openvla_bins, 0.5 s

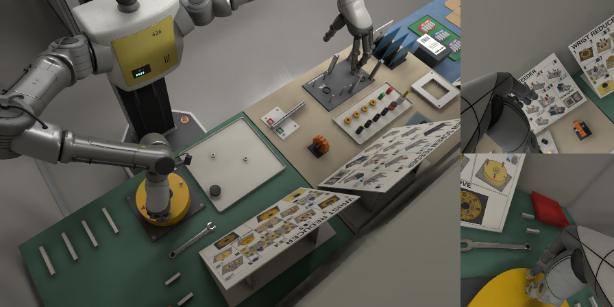R -196 181 958, -4 47 88, -3 88 -47, 6, tips 16 36 134, 16 69 136, 7 47 80, -11 44 71. L 310 -287 866, -4 46 89, -60 -72 35, 104, tips 9 10 133, 25 -112 135, 7 -113 135, -11 -113 131. Base. Camera 1025, 4 -46 -88

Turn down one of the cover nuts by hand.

147 130 127 128 128 128 10 128 128 128 128 128 128 128 128 128 128 128 128 128 128 128 128 128 128 255 128 128 128 128 128 128 128 128 128 128 128 128 128 128 128
